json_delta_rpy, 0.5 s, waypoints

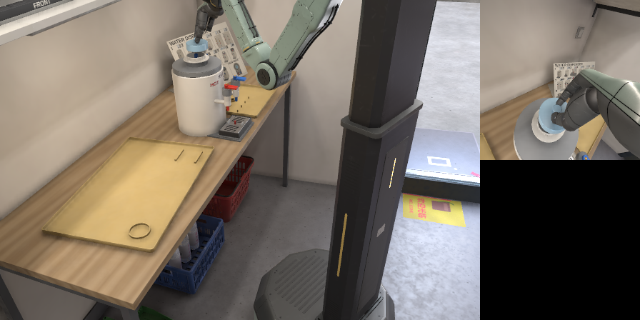R 687 7 1190, 23 30 -93, 81 -59 1, 8, tips 20 36 148, 21 74 150, 9 54 76, -14 52 67. Base. Camera -609 1018 1683, 61 -57 -55, -70 -71 -4

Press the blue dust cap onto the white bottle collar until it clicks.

{"arm": {"position": {"x": -0.1, "y": 8.8, "z": -11.5}, "rotation": {"roll": 0.4, "pitch": 0.3, "yaw": -0.1}, "grip": 0.00, "thumb": {"thumb_x": 1.0, "thumb_y": 13.9, "thumb_z": -4.4}, "index": {"index_x": 2.1, "index_y": -13.8, "index_z": -4.2}, "middle": {"middle_x": 0.0, "middle_y": 0.0, "middle_z": -0.1}, "ring": {"ring_x": 0.0, "ring_y": 0.1, "ring_z": 0.0}}}
